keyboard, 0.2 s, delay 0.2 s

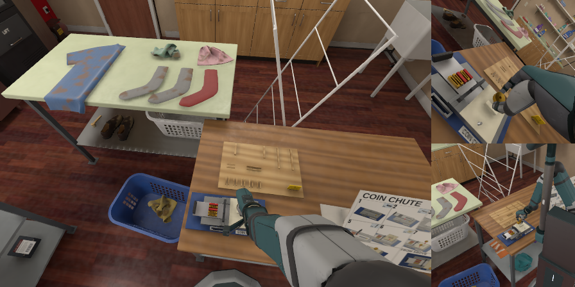R 92 713 215, -1 100 1, -6 -1 100, 12, tips 15 27 124, 15 63 126, 7 45 63. Base. Head 85 55. Camera 826, 0 82 57, 100 0 0

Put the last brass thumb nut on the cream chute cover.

> s7 x12
